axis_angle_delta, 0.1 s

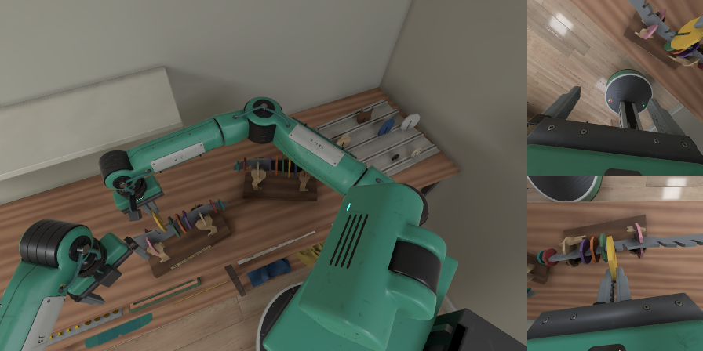R 621 100 280, -1 0 -100, 35 94 0, 5. L 477 254 380, -1 0 -100, 0 -100 0, 110. Base. Camera 122 159 994, 37 -41 -83, -78 -62 -4

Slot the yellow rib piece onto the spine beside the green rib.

right position: -0.1 0.1 -1.4; gripper: 0.0
left position: 0.0 0.0 0.0
base: 0.0 0.0 0.0
